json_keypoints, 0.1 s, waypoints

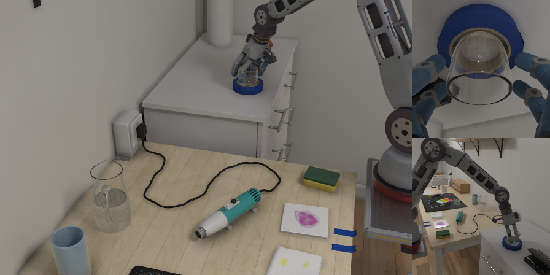R 851 -357 62, 31 -22 -93, 56 83 -1, 77, tips 19 -47 146, 18 46 146, -18 46 147, -18 -47 147. Base. Camera 508 1254 771, 26 -82 -51, -96 -29 -1
{"arm": {"points": [813.9, -330.8, 173.2, 823.9, -397.2, 62.6, 877.8, -316.6, 61.6], "thumb": [18.9, -47.1, 146.2], "index": [18.4, 45.9, 146.4], "middle": [-18.4, 45.9, 146.5], "ring": [-18.4, -47.4, 146.6]}, "base": [0.0, 0.0, 0.000]}

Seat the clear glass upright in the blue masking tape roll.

{"arm": {"points": [810.7, -329.7, 220.8, 821.3, -396.3, 110.1, 875.2, -314.2, 109.4], "thumb": [18.9, -47.3, 146.1], "index": [18.4, 46.3, 146.3], "middle": [-18.4, 46.6, 146.4], "ring": [-18.4, -47.0, 146.6]}, "base": [0.1, -0.6, 0.000]}
